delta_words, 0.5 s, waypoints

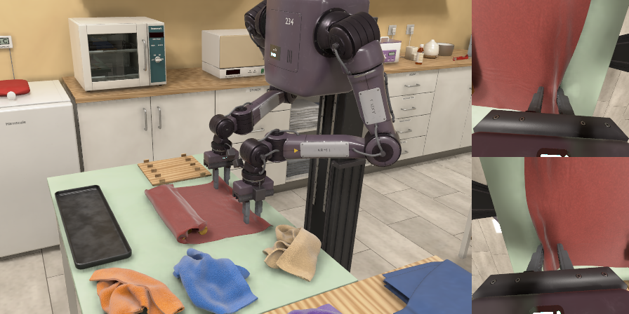R -35 669 1402, 0 100 0, -90 0 -44, 27. L 62 669 1176, 0 100 0, 90 0 44, 26. Base. Camera 1482, 1 38 93, 100 -2 0

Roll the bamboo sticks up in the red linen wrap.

R left 5 down 1 near 2 tipaway 0 close 6 L left 4 down 1 near 2 tipaway 0 close 6 B500500500
